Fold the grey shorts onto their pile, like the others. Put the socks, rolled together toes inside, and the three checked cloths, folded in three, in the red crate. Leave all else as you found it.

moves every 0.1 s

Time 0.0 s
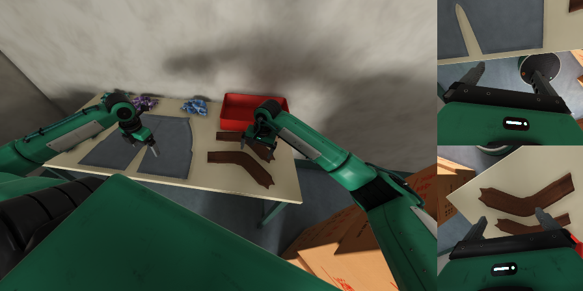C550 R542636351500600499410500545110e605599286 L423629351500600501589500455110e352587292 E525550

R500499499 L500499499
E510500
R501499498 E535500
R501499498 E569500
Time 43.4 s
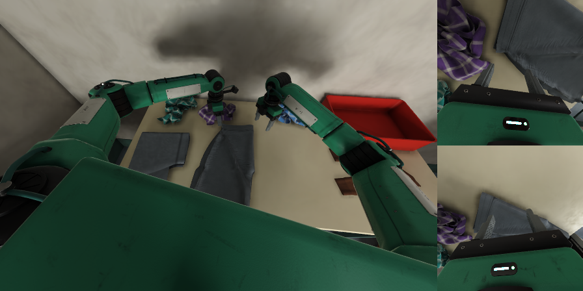C558 R555647372495600492546495412072e605600295 L502651386510599495507494400070e412588348 E517557

R496509513499517500500 L506504501499506500504
R496510512499517500500 L507505501499506500500
R495511512499517500504 L507506501499506499500
R496511512499517500500 L507507501499505499500
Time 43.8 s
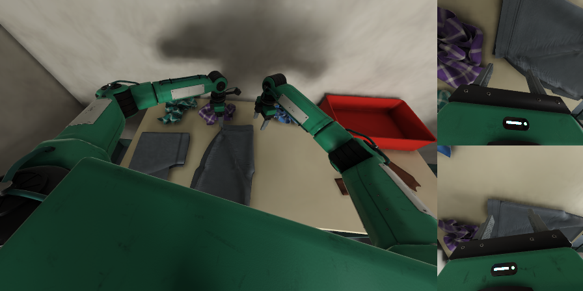C558 R553652378492599491522493403076e599601298 L504654387510599492498492400074e416589348 E517557

R495511511499517500500 L507507501499505500504
R494512511499516500500 L507507501499506500500
R495514510499516500504 L508508502499506500500
R494515510499515501500 L508510503500505500500
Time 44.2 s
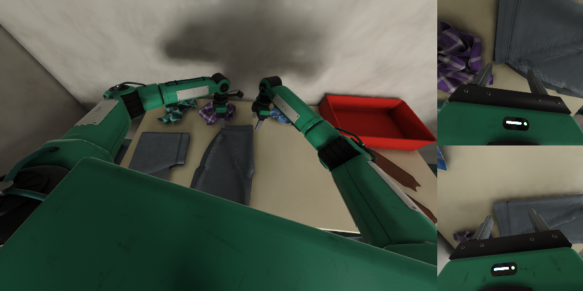C558 R551658383490599491498491400080e592602301 L508658388509599489490490401078e421591349 E517557

R493518509499512500500 L508513503500504500500
R492523508500506500500 L507521504
R491527507 L507526504
R493522504 L505523503
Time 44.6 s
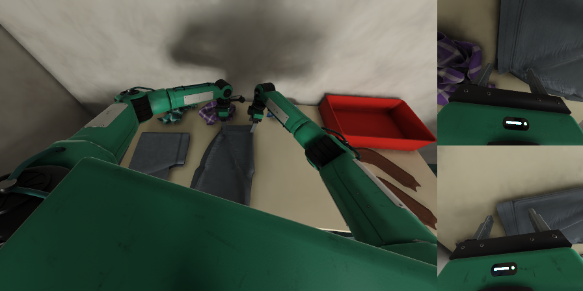C558 R547669387489599491489490401080e583603303 L511668390508599489487490401078e427595348 E517557

R496513501 L504514501
R499505499 L502505500
hold
hold
L500499499
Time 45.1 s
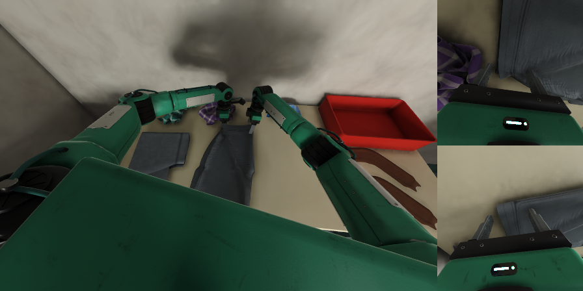C558 R547671388489599491490490401080e580604304 L511670390509599489487490401078e429597348 E517557

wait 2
R500498499
hold
R500498498
hold
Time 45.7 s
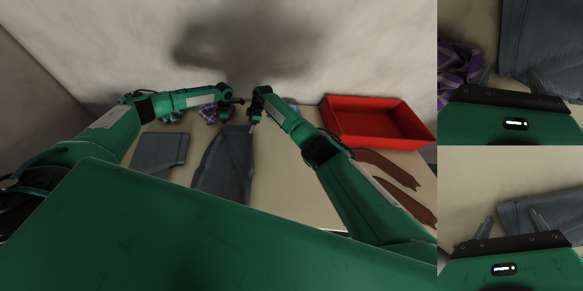C558 R547671388489599491490490401080e580604304 L511670390509599489487490401078e429597348 E517557

R501498498
hold
R500501499 L500501498
R500506499 L501506498
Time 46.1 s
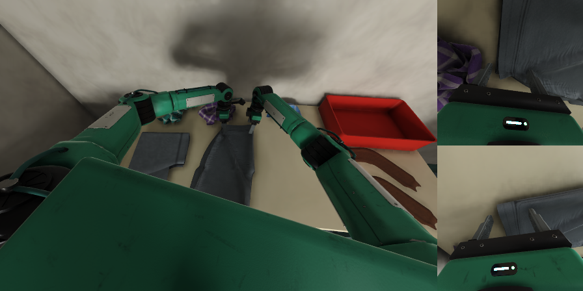C558 R547672388489599491490490401080e580604304 L511671390509599489487490401078e429597348 E517557

R500510498 L501510499e507502500
R499510498 L501510499
R499510498 L501509499
R499510498 L501510498
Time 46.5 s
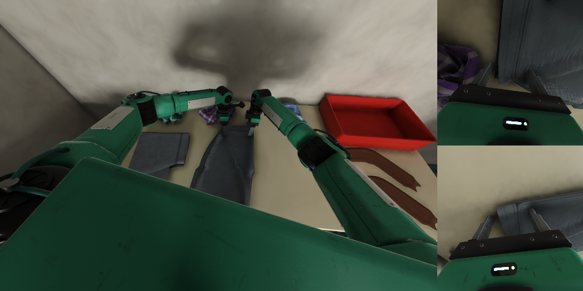C558 R546676388489599491490490401080e578605304 L512675390509599489487490401078e430598347 E517557

R500508498 L501508499
L500505499500500500503
hold
hold
